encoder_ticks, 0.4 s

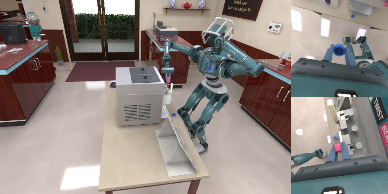R joints 110 28 -112 95 118 -42 -19, 508 13 299, 16 57 -81, 96 -26 1, 13. L joints 137 63 -95 108 122 -115 36, 341 298 496, 5 -2 -100, -26 -97 1, 34. Torso joints 363. Base. Camera 1251 1161 944, -36 -78 -52, -92 40 3
3301,2361,775,3126,3391,1574,1832,13,3609,2769,972,3271,3440,736,2460,34,363,0,0,2048

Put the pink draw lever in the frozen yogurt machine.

3295,2359,773,3123,3387,1576,1831,0,3608,2768,971,3270,3439,737,2459,0,363,0,0,2048
